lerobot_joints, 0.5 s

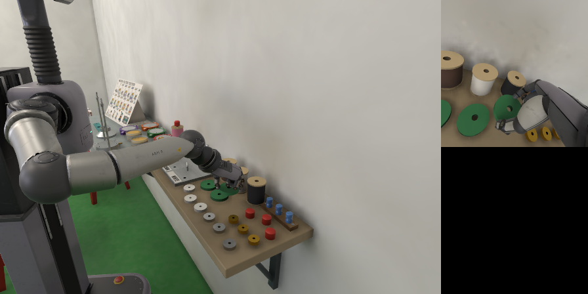R joints 75 62 101 103 -115 -50 58, 565 -164 64, 3 35 -94, 100 -8 0, 33, tips 13 7 105, 12 68 105, 5 37 54, -9 35 48. Torso joints 759. Base. Camera 491 -835 462, 7 92 -38, 100 -7 -1
{"j1.pos": 74.6, "j2.pos": 62.4, "j3.pos": 100.9, "j4.pos": 103.2, "j5.pos": -114.8, "j6.pos": -50.5, "j7.pos": 58.2, "grip.pos": 41, "thumb_x.pos": 13.0, "thumb_y.pos": 6.8, "thumb_z.pos": 104.7, "index_x.pos": 12.2, "index_y.pos": 67.7, "index_z.pos": 105.2, "middle_x.pos": 5.4, "middle_y.pos": 37.0, "middle_z.pos": 54.0, "ring_x.pos": -8.6, "ring_y.pos": 34.8, "ring_z.pos": 48.5, "t1.pos": 758.7, "forward.pos": 0.0, "left.pos": 0.0, "turn_left.pos": 0.0}

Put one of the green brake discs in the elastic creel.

{"j1.pos": 82.3, "j2.pos": 44.8, "j3.pos": 102.0, "j4.pos": 110.7, "j5.pos": -120.6, "j6.pos": -67.0, "j7.pos": 75.4, "grip.pos": 22, "thumb_x.pos": 13.9, "thumb_y.pos": 25.1, "thumb_z.pos": 102.7, "index_x.pos": 14.0, "index_y.pos": 50.0, "index_z.pos": 102.2, "middle_x.pos": 5.4, "middle_y.pos": 38.0, "middle_z.pos": 52.3, "ring_x.pos": -8.6, "ring_y.pos": 35.7, "ring_z.pos": 46.7, "t1.pos": 759.5, "forward.pos": 0.0, "left.pos": -0.3, "turn_left.pos": 0.0}
